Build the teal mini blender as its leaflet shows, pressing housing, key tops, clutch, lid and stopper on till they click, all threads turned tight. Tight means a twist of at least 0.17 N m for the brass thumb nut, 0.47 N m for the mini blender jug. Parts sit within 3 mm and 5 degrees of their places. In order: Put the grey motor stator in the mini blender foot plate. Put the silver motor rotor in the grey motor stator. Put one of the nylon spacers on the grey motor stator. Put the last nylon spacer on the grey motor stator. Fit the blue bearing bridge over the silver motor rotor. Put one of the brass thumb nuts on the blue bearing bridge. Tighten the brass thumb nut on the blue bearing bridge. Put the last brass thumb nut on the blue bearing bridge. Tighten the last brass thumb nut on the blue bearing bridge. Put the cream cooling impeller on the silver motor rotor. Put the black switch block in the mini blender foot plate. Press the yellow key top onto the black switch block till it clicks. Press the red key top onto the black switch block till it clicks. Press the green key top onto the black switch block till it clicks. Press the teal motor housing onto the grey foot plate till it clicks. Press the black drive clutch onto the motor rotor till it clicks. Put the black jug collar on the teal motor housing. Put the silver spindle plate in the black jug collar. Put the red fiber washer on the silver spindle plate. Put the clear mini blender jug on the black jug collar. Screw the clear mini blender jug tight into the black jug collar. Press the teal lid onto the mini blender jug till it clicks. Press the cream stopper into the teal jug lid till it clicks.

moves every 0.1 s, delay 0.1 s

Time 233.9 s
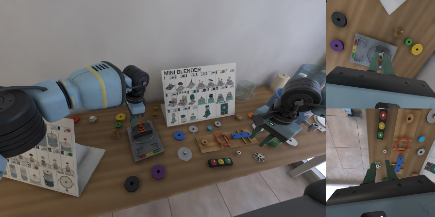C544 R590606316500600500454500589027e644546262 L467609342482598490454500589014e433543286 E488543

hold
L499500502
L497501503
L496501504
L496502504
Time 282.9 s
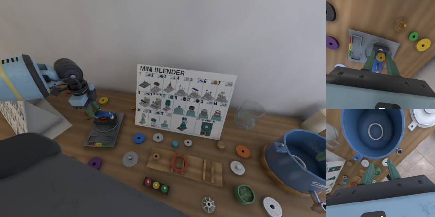C548 R612589278500600500561500421038e638539206 L420614347500600501489499599032e370545290 E522548

L500499501500446500500
L500500500500447500500
L500500500500447500500
L500500500500447500500e500497501
L500500500500447501500
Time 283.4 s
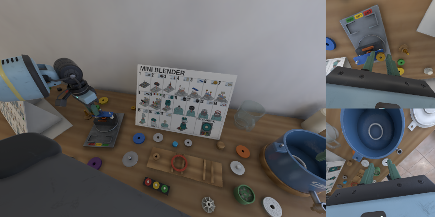C548 R612589279500600500561500421038e638539206 L420614347500600500411500546032e370546290 E522548

L501500500501447501500
L500501499500447500500
L500500500500447500500
L500499501500446500500
L500500500500446500500
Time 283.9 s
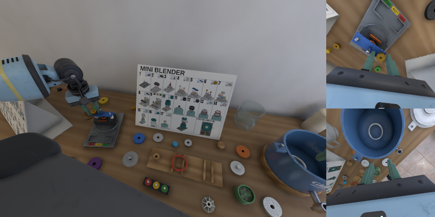C548 R612589279500600500561500421038e638539206 L420614347500600500418500443032e370546290 E522548

L500500500500447500500
L500500500500447500500e500498501
L500500500500447500500
L500500500500447500500
L500500499500458500500
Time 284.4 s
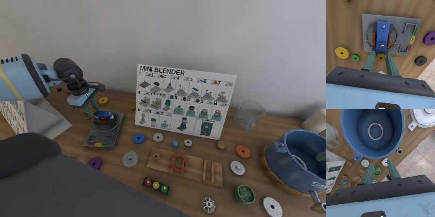C548 R612589278500600500561500421038e638539206 L420614347500600500502500400032e370545290 E522548

L500500500500479500500
hold
hold
L500500500500500500493
hold
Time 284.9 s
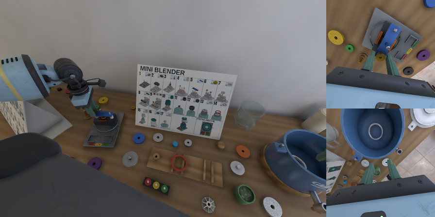C548 R612589278500600500561500421038e638539206 L420614347500600501520501402028e370546290 E522548

L500500500500500500493
L500500500500500500493
hold
hold
L500500500500512500493
L500500500500533500500
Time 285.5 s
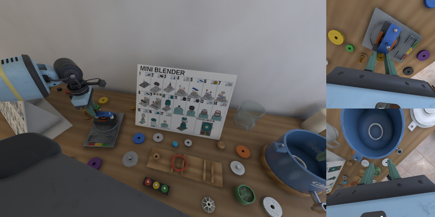C548 R612589278500600500561500421038e638539206 L420614347500600501514501401023e370546290 E522548

L500500500500548500500
L500500500500553500500
L500500500500553500500e500497501
L500500500500553500500
L500500500500553500500
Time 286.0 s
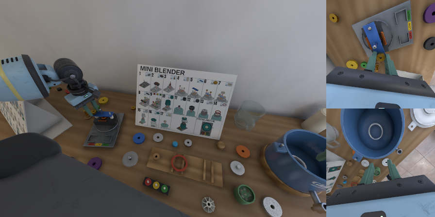C548 R612589278500600500561500421038e638539206 L420614347500600501429500430023e370545290 E522548

L500500500500553500500
L500500500500553500500
L500500500500554500500
L500500500500554500500
L501500500500553500500
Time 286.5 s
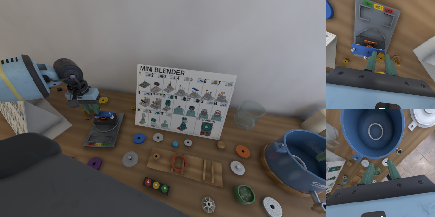C548 R612589278500600500561500421038e638539206 L420614347500600501402500521023e370546290 E522548

L501500500500553500500e501498502
L501500500500553500500
L501499500500553500500
L501499500500554500500
L501499500500554500500
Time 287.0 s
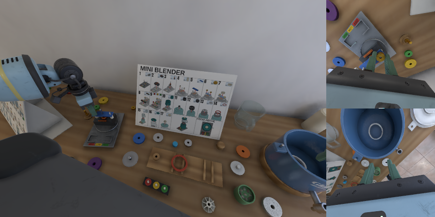C548 R612589278500600500561500421038e638539206 L420614347499600501463499593023e370546290 E522548

L501499500500553500500
L501499500500553500500e500497501
L501499500499554500500
L501499500499554500500
L501499500499553500500
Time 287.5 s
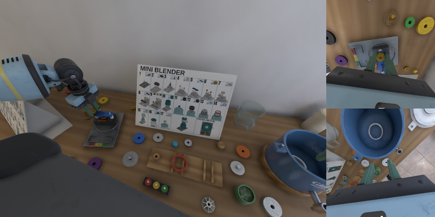C548 R612589278500600500561500421038e638539206 L420614347499600501549500587023e370545290 E522548

L501499500500553500500
L501499500500554500500
L501499499500554500500
L501499499499553500500
L501499499499553500500e500498501
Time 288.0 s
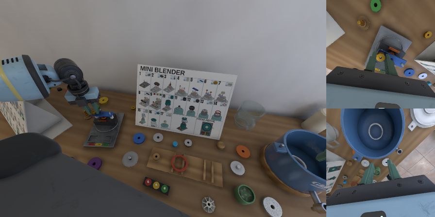C548 R612589278500600500561500421038e638539206 L420614347499600501600501507023e370546290 E522548

L501499499499554500500
L501499500500542500500
L500499500500520500500
hold
L500499499500501500500
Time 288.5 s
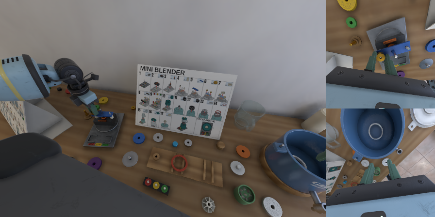C548 R612589278500600500561500421038e638539206 L420614347499600501583501444023e370545290 E522548

hold
hold
L500499500500500500510
L500499500500500500509
hold
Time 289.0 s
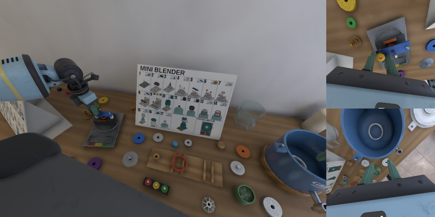C548 R612589278500600500561500421038e638539206 L420614347499600501582501443032e370545290 E522548

hold
L500500500500487500500
L500500500500466500500
L500500499500451500500
L500500500500445500500
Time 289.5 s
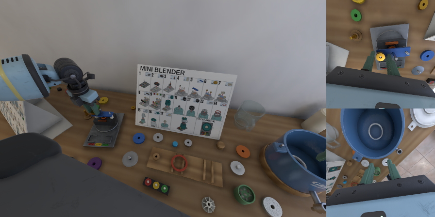C548 R612589278500600500561500421038e638539206 L420614347499600501598501482032e370545290 E522548

L500500500500444500500e500497501
L500500500500445500500
L501500500501445500500
L500501500500445500500
L500500500500445500500
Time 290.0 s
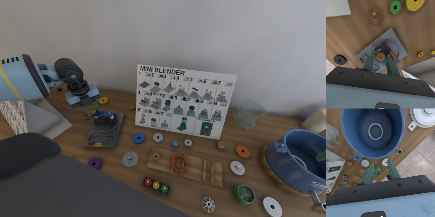C548 R612589278500600500561500421038e638539206 L420614347499600501567500575032e370545290 E522548

L500500500500444500500
L500500500501445500500
L500500500501445500500
L500500500500444500500e499497500
L500500500500444500500
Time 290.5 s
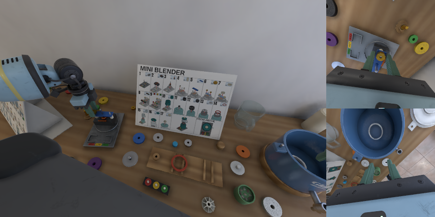C548 R612589278500600500561500421038e638539206 L420614347500600501481499598032e370546290 E522548

L500499501500445500500
L500500500500445500500
L500500500500445500500
L500500499500444500500
L500500500500444500500
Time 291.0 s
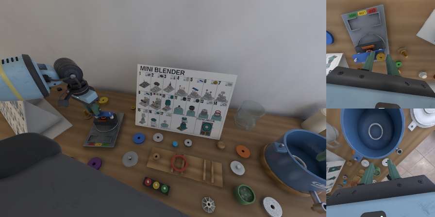C548 R612589278500600500561500421038e638539206 L420614347500600500403500525032e370546290 E522548

L500500500500445500500e500497501
L500500500500445500500
L500500500500445500500
L500501500500445501500
L500500500500445501500
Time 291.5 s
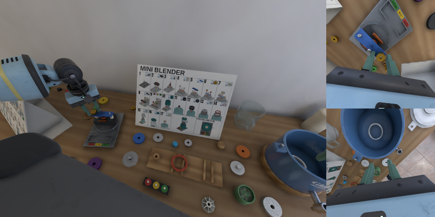C548 R612589278500600500561500421038e638539206 L420614347500600501422500438032e370545290 E522548

L500500500500445500500
L500499500500444500500
L500500500500457500500
L500500500500479500500
L500500500500494500500
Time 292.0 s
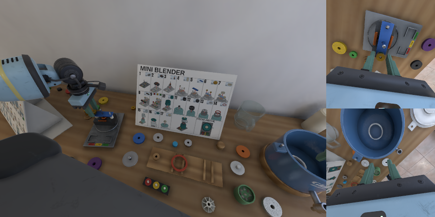C548 R612589278500600500561500421038e638539206 L420614347500600500500500400032e370546290 E522548

hold
L500500500500500500493
hold
hold
L500500500500501500493
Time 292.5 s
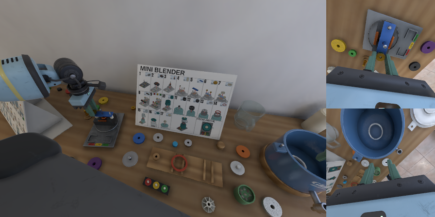C548 R612589278500600500561500421038e638539206 L420614347500600500501500400025e370546290 E522548

hold
hold
L500500500500512500500
L500500500500534500493
L500500500500549500500e500497501
